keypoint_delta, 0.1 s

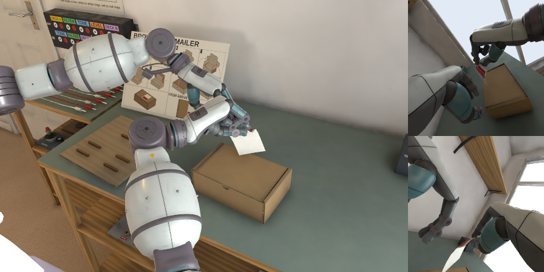R 71 501 712, 73 63 26, 60 -78 18, 0, tips 21 46 153, 25 63 154, 9 56 78. L -6 545 822, 17 98 -7, -90 18 39, 30, tips 21 -32 153, 30 -83 154, 6 -83 154. Base. Camera 710, -4 59 81, 100 6 0

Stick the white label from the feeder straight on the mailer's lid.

R502497505497503500503496502t502507498i501494498m500500500 L500500500495501501503500498t500500500m500500500 B500500500
